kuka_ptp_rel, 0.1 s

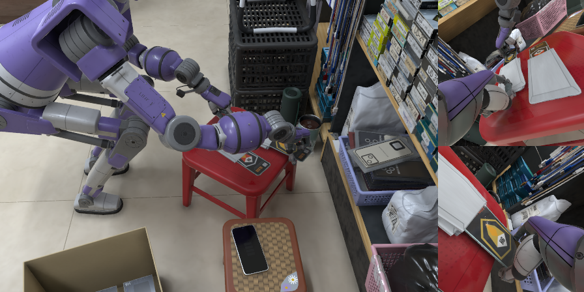R joints 85 19 -42 59 45 -39 -39, 738 -136 305, 27 -18 -95, 63 77 3, 36, tips 15 12 124, 15 82 125, 6 43 68, -10 42 60. L joints 37 18 -32 114 -3 -50 17, 491 43 306, 16 -7 -98, -91 38 -18, 0, tips 32 -78 95, 29 -110 122, 5 -40 64, -10 -38 58. Torso joints 19. Camera 441 -1023 1265, 2 70 -71, 100 -4 -1

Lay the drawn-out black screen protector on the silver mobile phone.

R: PTP_REL {A1 0.97, A2 -0.35, A3 0.06, A4 -2.04, A5 1.57, A6 0.40, A7 -1.90}
R: GRIP(21.0)
